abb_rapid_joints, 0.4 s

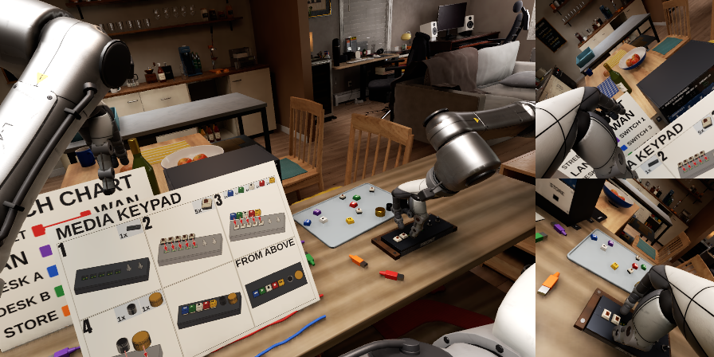R joints 80 56 -58 133 -117 97 -92, 471 -106 54, 0 0 -100, 100 2 0, 9, tips 15 32 134, 16 69 135, 7 46 73, -11 44 67. L joints 62 91 -13 111 92 -100 38, 534 453 333, 0 0 -100, -100 0 0, 104, tips 9 10 133, 25 -112 135, 7 -113 135, -11 -113 131. Torso joints 540. Base. Camera -8 359 516, 86 -26 -43, -34 -93 -13
T_ROB_R: MoveAbsJ [80.0,56.2,-58.1,133.3,-116.9,97.0,-91.6], vmax, fine, tool0;
T_ROB_R: g_MoveTo 9.1;
T_ROB_R: Set_thumb [15.5,32.1,134.5];
T_ROB_R: Set_index [16.3,69.0,135.5];
T_ROB_R: Set_middle [7.4,45.8,73.4];
T_ROB_R: Set_ring [-10.8,43.9,67.0];
T_ROB_L: MoveAbsJ [62.1,90.6,-12.7,110.9,92.3,-100.2,38.1], vmax, fine, tool0;
T_ROB_L: g_MoveTo 103.7;
T_ROB_L: Set_thumb [8.8,9.9,133.1];
T_ROB_L: Set_index [24.9,-112.5,134.8];
T_ROB_L: Set_middle [6.5,-112.6,135.3];
T_ROB_L: Set_ring [-11.4,-113.2,131.3];
Set_torso [540.2];
Set_base [0.0,0.0,0.0];

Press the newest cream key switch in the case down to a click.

T_ROB_R: MoveAbsJ [78.5,55.4,-59.6,134.9,-119.1,97.2,-89.8], vmax, fine, tool0;
T_ROB_R: Set_thumb [15.5,31.8,134.5];
T_ROB_R: Set_index [16.2,68.7,135.4];
T_ROB_R: Set_middle [7.2,46.7,78.5];
T_ROB_R: Set_ring [-10.8,43.4,70.5];
T_ROB_L: MoveAbsJ [62.2,90.5,-12.9,110.8,92.1,-100.3,38.1], vmax, fine, tool0;
Set_base [-0.1,0.1,0.0];
